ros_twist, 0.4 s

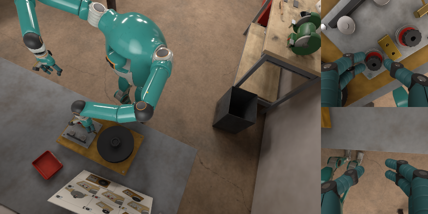R 408 -245 208, -1 0 -100, 33 -94 0, 36, tips 0 -27 146, 12 26 147, -12 26 147. L 495 92 97, 1 0 -100, -46 -89 -1, 31, tips 0 25 145, 12 -24 147, -12 -24 146. Base. Camera 612 509 1103, -43 -15 -89, -59 80 14

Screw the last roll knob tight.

right_twist: {linear: {x: 0.000, y: 0.000, z: 0.000}, angular: {x: 0.00, y: 0.00, z: 0.00}}
right_gripper: {position: 0.036}
right_thumb: {thumb_x: 0.000, thumb_y: 0.000, thumb_z: 0.000}
right_index: {index_x: 0.000, index_y: 0.000, index_z: 0.000}
right_middle: {middle_x: 0.000, middle_y: 0.000, middle_z: 0.000}
left_twist: {linear: {x: 0.002, y: -0.001, z: 0.000}, angular: {x: -0.03, y: 0.01, z: 2.09}}
left_gripper: {position: 0.031}
left_thumb: {thumb_x: 0.000, thumb_y: 0.000, thumb_z: 0.000}
left_index: {index_x: 0.000, index_y: 0.000, index_z: 0.000}
left_middle: {middle_x: 0.000, middle_y: 0.000, middle_z: 0.000}
cmd_vel: {linear: {x: 0.000, y: 0.000}, angular: {z: 0.000}}
